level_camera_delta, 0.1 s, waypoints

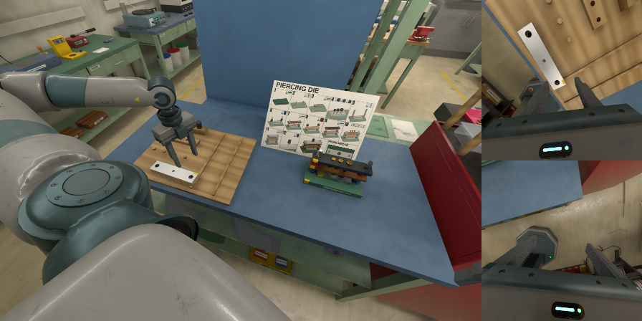R 468 405 18, 0 100 0, 74 0 -67, 128. L -205 513 468, 4 100 -2, 67 -2 74, 66. Base. Head 42 48. Camera 638, 0 75 66, 100 0 0

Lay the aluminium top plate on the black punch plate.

R501500500500500500500 L440520500498468500500 B500500500
